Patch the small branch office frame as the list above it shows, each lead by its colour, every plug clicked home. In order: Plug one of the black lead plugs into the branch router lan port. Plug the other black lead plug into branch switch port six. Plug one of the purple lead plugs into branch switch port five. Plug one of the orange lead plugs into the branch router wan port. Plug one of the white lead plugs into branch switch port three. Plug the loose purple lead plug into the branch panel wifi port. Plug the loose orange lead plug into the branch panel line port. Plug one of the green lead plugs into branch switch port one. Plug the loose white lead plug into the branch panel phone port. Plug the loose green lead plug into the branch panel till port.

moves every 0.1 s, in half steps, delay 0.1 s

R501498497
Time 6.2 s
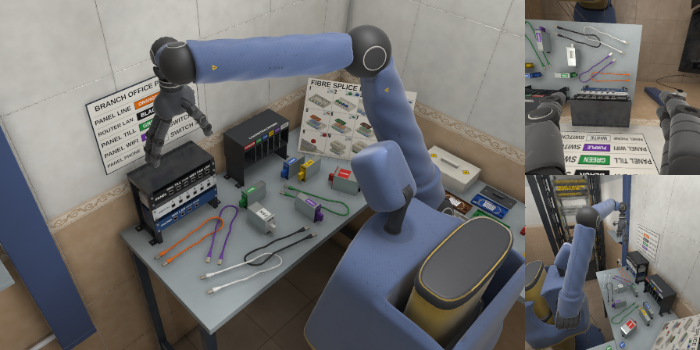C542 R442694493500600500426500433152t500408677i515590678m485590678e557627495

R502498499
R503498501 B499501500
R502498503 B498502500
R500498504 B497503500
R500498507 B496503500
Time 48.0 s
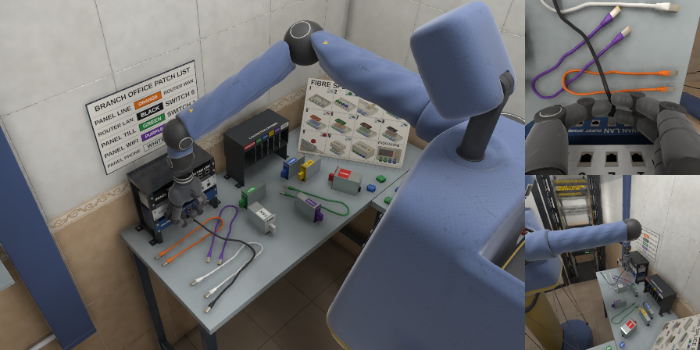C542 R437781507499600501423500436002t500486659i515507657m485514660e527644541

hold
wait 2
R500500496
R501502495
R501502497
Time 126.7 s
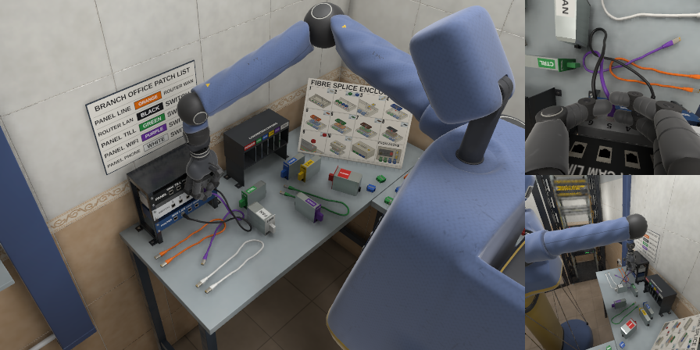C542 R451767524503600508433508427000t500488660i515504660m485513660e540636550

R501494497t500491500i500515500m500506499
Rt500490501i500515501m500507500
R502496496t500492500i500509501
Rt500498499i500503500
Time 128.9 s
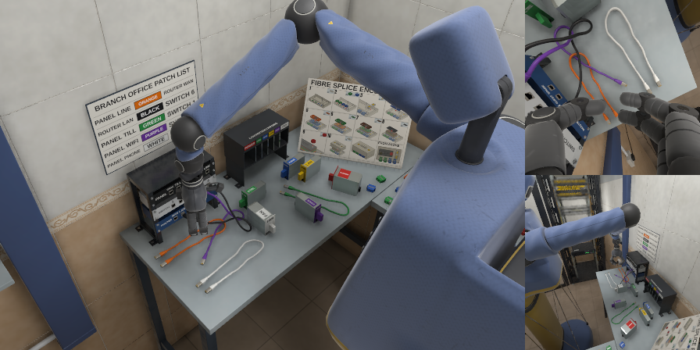C542 R447764484500600505521505402019t500478658i515520660m485520660e525626535

R442536464505442504500
R434550473506444506500e450520448
R435564487506450506500e451534450
R440572500506460506500e460548463
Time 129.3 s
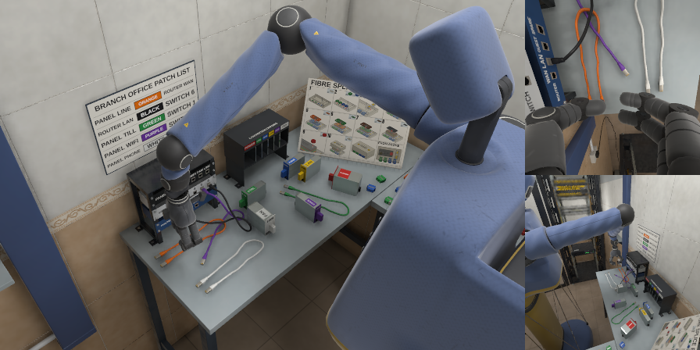C542 R435772477496600507560508420019t500478658i515520660m485520660e514629524

R455572510503472505500e474552478
R470564515500486504500e485548490
R484552516500494504500
R491538512
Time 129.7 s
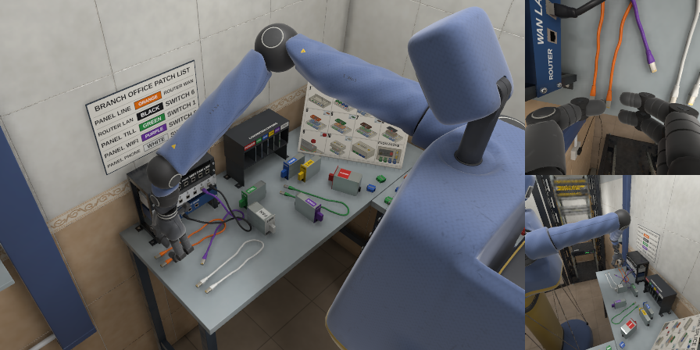C542 R425787478492599507576511435019t500478658i515520660m485520660e507638518

R496520505501500502500
R498506501
hold
hold
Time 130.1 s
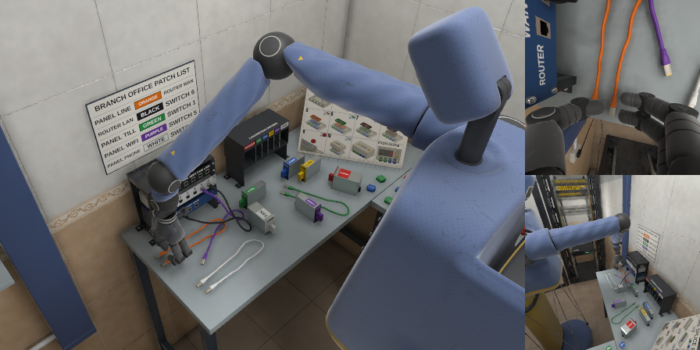C542 R423792480491599508576512436019t500478658i515520660m485520660e507642518

hold
hold
R502498499
hold
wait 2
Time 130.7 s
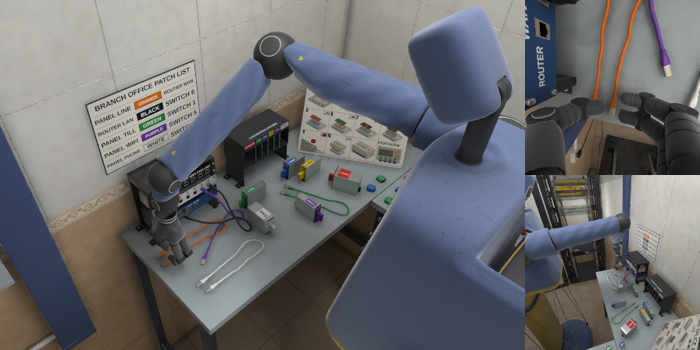C542 R424792480491599508576512436019t500478658i515520660m485520660e507642518

R501508497t500502500m500499500e499524503
R500518496t500505499i500498499m500497499e502538508
R500528496t500502500i500499500m500499500e504550511
R501528497t500503499i500497499m500497499e501544506
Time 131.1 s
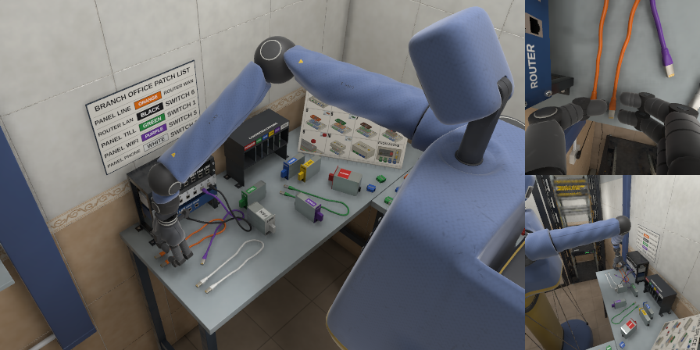C542 R423795480491599508576512436015t500482658i515519659m485518660e507645519

R501524497t500500501i500498501m500499501
R500516496500500500500t500501500i500499500m500499500
R501512495t500499501i500499501
R501504497
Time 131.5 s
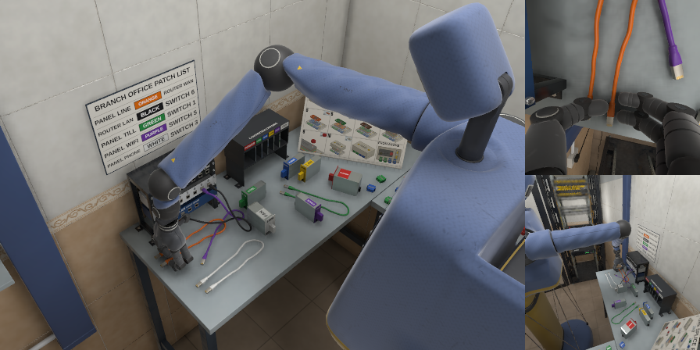C542 R424800480491599507576511436013t500482658i515517660m485517660e507652519

hold
hold
R500500500
Rt500502499i500498499m500498500
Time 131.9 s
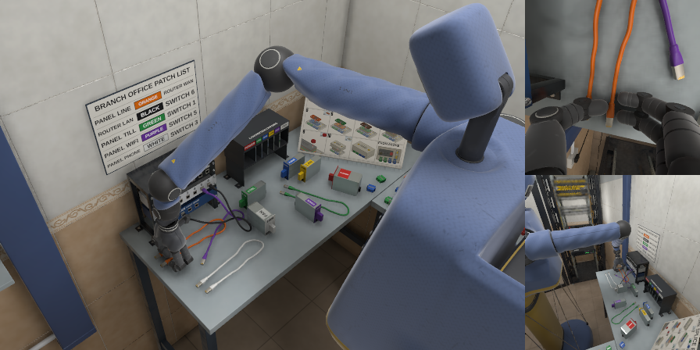C542 R424801480491599507576512436013t500482658i515517660m485517660e507652519

R501500497t500504498i500496498m500497499
Rt500505498i500495498m500496499
R501500497m500497499
Rt500498502i500502501m500501501
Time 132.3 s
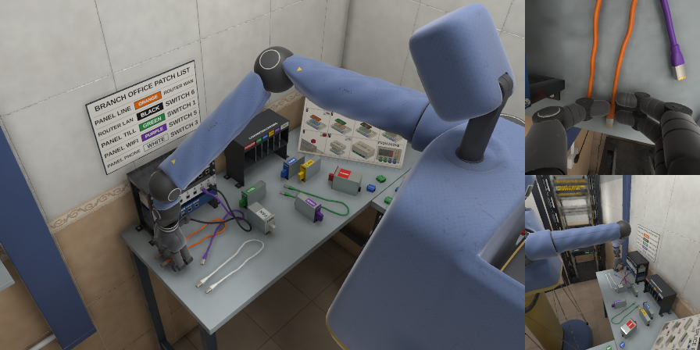C542 R423801480491599507576512436006t500486657i515513658m485514659e507653519

Rt500497503i500503502
Rt500496503
Rm500501501
Rt500505500i500496500m500496500
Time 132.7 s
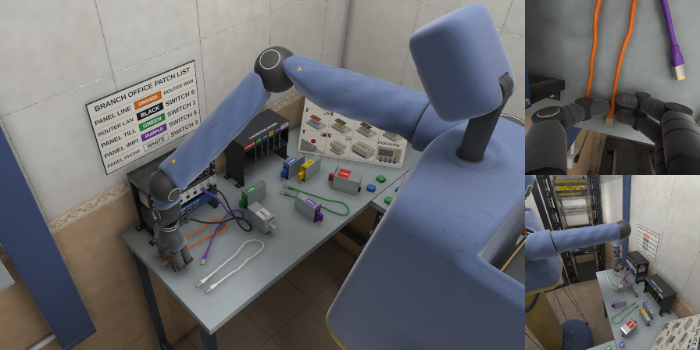C542 R424801480491599507576512436009t500483659i515514660m485515660e507653519

hold
Rt500506499i500495500m500495500
Rt500499499i500495500m500501500
Rt500499499i500495500
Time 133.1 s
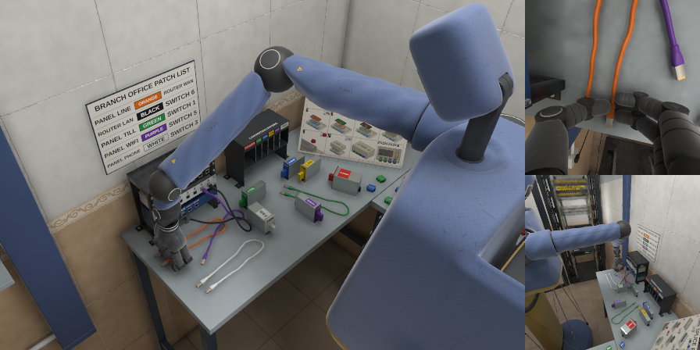C542 R424801480491599507576512436004t500486660i515511660m485513661e507652519

Ri500494500
Ri500494500
Rt500502499i500497499m500499500
Rt500508496i500495497m500495498
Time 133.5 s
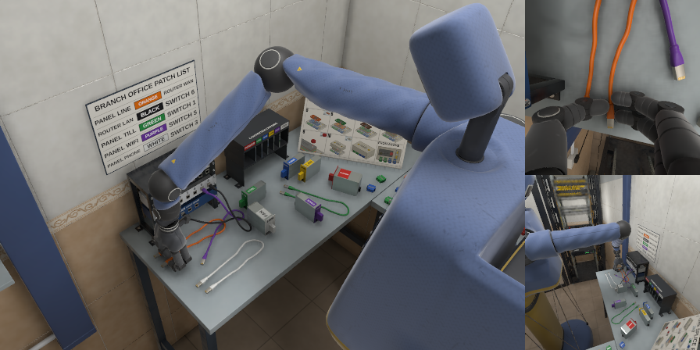C542 R424801480491599507576511436005t500483660i515507661m485514660e507652519

Rt500514492i500491494m500490495
R499500498t500516490i500488492m500488494
Rt500515490m500488494
R501500497
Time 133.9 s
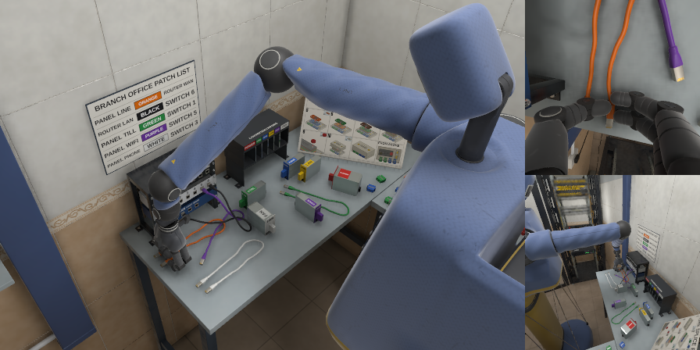C542 R423801480491599507576512436000t500487658i515506660m485512659e507653519

hold
Rt500514491
hold
hold
